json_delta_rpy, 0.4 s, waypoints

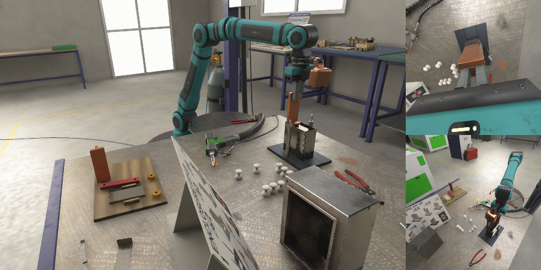R 815 311 249, 0 0 -100, -12 99 0, 12. Camera 1716 -324 562, -88 24 -40, 28 96 -5

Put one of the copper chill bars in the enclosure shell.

{"arm": {"position": {"x": -0.6, "y": -0.1, "z": -79.4}, "rotation": {"roll": 0.0, "pitch": 0.2, "yaw": 0.0}, "grip": 0.00}}
